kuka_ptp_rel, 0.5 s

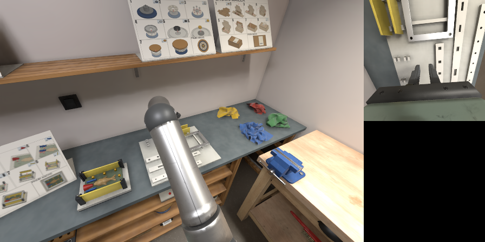R joints -8 49 -24 75 21 60 71, 664 -70 980, 0 0 -100, -100 0 0, 22. Torso joints 578. Base. Camera 12 114 1604, 73 -33 -60, -41 -91 0

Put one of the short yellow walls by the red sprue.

PTP_REL {A1 15.02, A2 15.42, A3 1.25, A4 -29.80, A5 0.58, A6 13.34, A7 -5.09}
